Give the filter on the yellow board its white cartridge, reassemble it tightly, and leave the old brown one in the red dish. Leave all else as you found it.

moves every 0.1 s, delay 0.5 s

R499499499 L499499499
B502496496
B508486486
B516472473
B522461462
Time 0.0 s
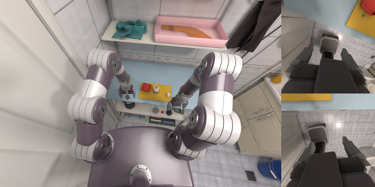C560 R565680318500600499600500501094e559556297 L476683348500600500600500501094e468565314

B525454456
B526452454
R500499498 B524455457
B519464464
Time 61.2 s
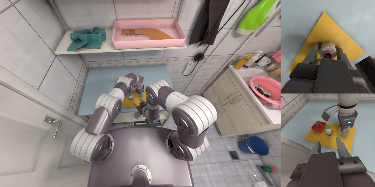C560 R496690338455553572585500552053e520590299 L499719375500600500553500415064e481615326

L500497499500500500490
L499486499500500500490
L499474499
L499463498
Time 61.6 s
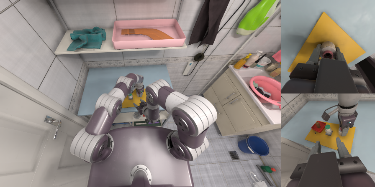C560 R496690337455553572585500552053e520590298 L499719375500600500553500415048e481615326

L497458497
L489463494
L481472492
L471483488499500500500
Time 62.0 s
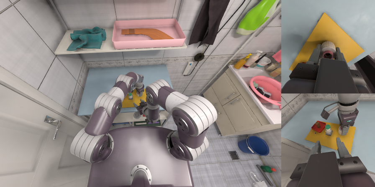C560 R496690337455553572585500552053e520590298 L499713375500600501553500415048e481609326

L464492485
L465497486
L472501488
L482510492
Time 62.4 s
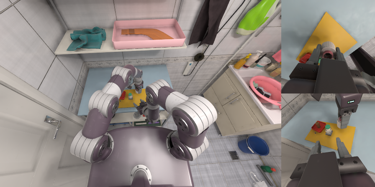C560 R496690338455553572585500552053e520590299 L494698374500600501553501415048e478593325

L492518496
L497520498
L499516499
L500509499
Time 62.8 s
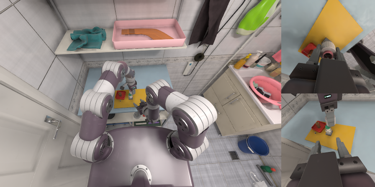C560 R496690338455553572585500552053e520590299 L481697368501600500553500415048e470586324

hold
hold
hold
L500504499
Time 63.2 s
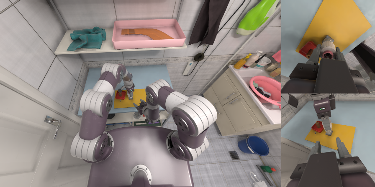C560 R496690338455553572585500552053e520590298 L478705367500600500553500415048e469592326

L500509499
L500506499
L500501499
hold
